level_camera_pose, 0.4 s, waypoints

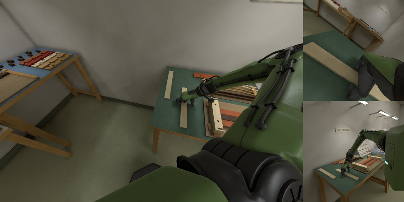R 227 571 417, 0 100 0, -98 0 22, 30, tips 16 16 107, 16 79 107, 6 44 74, -10 40 66. Base. Head -23 52. Camera 574, 0 78 62, 100 0 0
R557643354500600500402500522030t500500500i500500500m500500500r500500500 B500500500 E500500

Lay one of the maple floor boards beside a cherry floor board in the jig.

R556644355500600500402500522031t500501500r500500499
